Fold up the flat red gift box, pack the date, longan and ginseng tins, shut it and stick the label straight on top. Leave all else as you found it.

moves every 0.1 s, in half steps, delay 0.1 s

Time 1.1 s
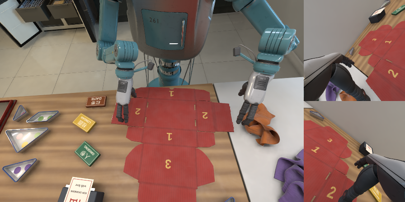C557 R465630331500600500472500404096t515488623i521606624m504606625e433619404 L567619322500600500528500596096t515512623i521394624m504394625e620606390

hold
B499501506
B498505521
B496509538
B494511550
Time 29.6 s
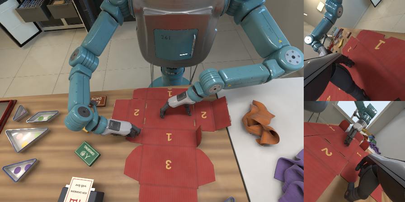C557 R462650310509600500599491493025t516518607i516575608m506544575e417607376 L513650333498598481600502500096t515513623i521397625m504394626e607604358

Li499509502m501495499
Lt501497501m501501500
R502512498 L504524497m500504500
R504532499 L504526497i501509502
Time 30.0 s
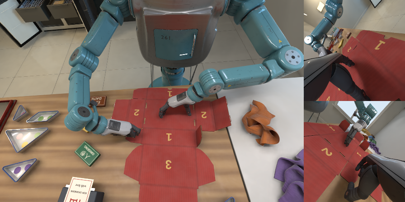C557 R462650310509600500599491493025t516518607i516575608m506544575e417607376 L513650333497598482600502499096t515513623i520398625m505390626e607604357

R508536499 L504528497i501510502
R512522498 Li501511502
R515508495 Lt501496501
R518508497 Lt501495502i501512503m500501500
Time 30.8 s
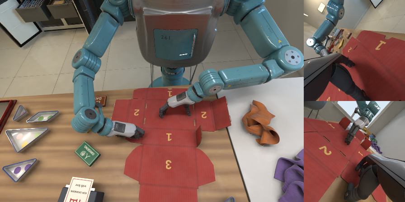C557 R465653310508600500599492493028t516516608i516575608m506544575e419609376 L512650333496598482600503499096t515513623i521401626m504393626e607605358

R514472497 Li501508502
R518470497t501504498 Lt502494502i501508502
R526468497t500505497 Li501508501
R534468498t500506497 Li501507501
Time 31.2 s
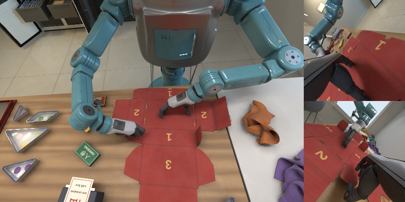C557 R466647309508600500599492492028t517515608i516575608m506544575e419607375 L512650333497598482600503499096t515513623i521400626m504394626e607605358

R542472496t500506497 Li501506501
R550482497t501505498 Li501505501
R560494495t501504498 Li501506501
R564510496t501503499 Lt501495501
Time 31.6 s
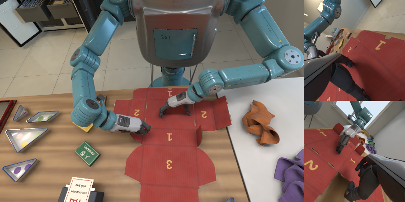C557 R474639309508600499599492492024t516520605i516575608m506544575e421604373 L512650333497598481600503500096t516512623i521400626m504394626e607605358

R564526496
R560536495t502497502e530510488 Lt501496501
R554546494t501494503 Li502508502
R552538495t500494503 Li502509502
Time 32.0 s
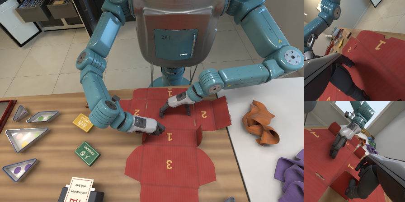C557 R487642308508600500599492493021t517523605i516575608m506544575e427605369 L513650333498598482600502500096t516512623i521399625m504394626e607605357

R542540496t499496502 Li501510502
R528542495t500496502 L506530499t500496501
R516538497t499498501
R508526497
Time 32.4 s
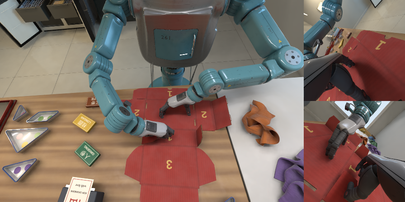C557 R495651308509600500599491493026t517517607i516575608m506544575e434609368 L512650333497598482600503500096t516512623i521400625m504394626e607605357

R491496497 Lt500495501i501510502
R467454500
R443426500 Lt500494501
R425424503t500501500
